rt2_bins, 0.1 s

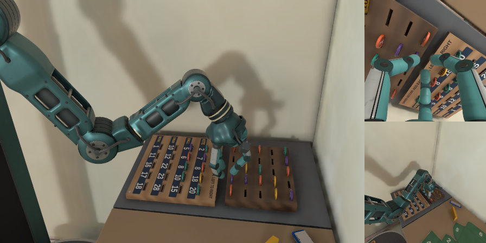R 509 205 74, 1 0 -100, -98 -19 -1, 22, tips 0 -20 152, 16 10 152, -17 10 152. Base. Camera 679 -511 628, -32 81 -49, 94 35 -4

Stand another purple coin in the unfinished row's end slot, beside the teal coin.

0 147 128 128 129 128 128 216 128 128 128 128 128 128 128 128 128 128 128 128
